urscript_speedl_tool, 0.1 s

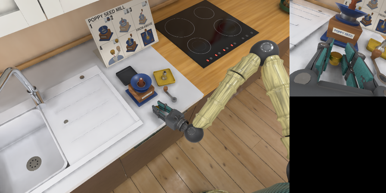R 73 871 493, -66 24 71, 73 1 68, 28. Camera 908, 0 84 54, 100 0 0

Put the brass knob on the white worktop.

speedl(in_tool([0.000, 0.000, 0.000, 0.00, 0.00, 0.00]), a=5)
rq_move(255)
